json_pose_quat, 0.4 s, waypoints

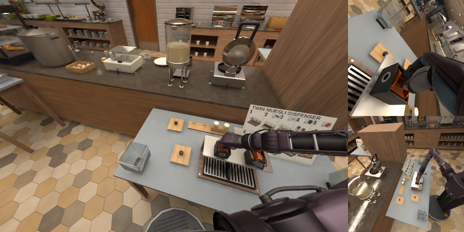R 342 -322 211, 26 -8 -96, 61 79 10, 0, tips 11 32 104, 19 42 105, 4 44 105, -9 36 47, -18 35 42. Base. Head -14 46. Camera 128 -24 713, 68 -17 -72, -25 -97 0
{"arm": {"position": [0.342, -0.322, 0.211], "rotation": [0.137, 0.327, 0.935, 0.005], "gripper": 0.000, "thumb": [0.011, 0.032, 0.104], "index": [0.019, 0.042, 0.105], "middle": [0.004, 0.044, 0.105], "ring": [-0.009, 0.036, 0.047], "little": [-0.018, 0.035, 0.042]}, "base": [0.000, 0.000, 0.000], "head": [-0.251, 0.799]}

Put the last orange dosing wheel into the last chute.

{"arm": {"position": [0.343, -0.322, 0.209], "rotation": [0.138, 0.327, 0.935, 0.004], "thumb": [0.013, 0.046, 0.099], "index": [0.019, 0.038, 0.104], "middle": [0.004, 0.037, 0.102], "ring": [-0.009, 0.036, 0.046]}, "head": [-0.248, 0.798]}
